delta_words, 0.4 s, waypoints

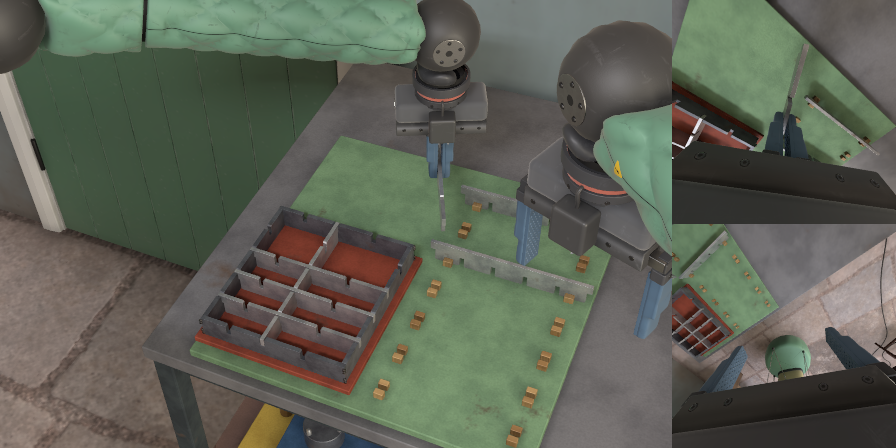R 177 639 560, 0 100 0, 70 0 -71, 110. L 89 870 974, 0 100 1, 100 0 -2, 5. Camera 1708, -4 70 71, 100 5 0

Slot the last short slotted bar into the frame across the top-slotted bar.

R right 0 tipaway 0 L left 42 near 28 cw 34 tipleft 1 close 5
